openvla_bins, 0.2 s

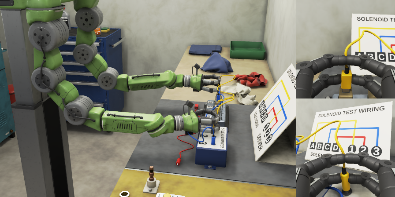R 276 82 1326, 99 -8 15, 17 38 -91, 0, tips 18 -5 129, 18 5 129, -18 10 127, -18 -12 129. L 353 -70 1633, 97 9 -21, -22 36 -91, 0, tips 19 5 129, 18 -4 129, -18 -12 129, -18 16 130. Base. Camera 682, -1 -93 -37

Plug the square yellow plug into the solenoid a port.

128 131 129 128 128 128 1 128 128 128 128 128 128 128 128 128 128 128 128 127 131 129 128 128 128 0 128 128 128 128 128 128 128 128 128 128 128 128 128 128 128
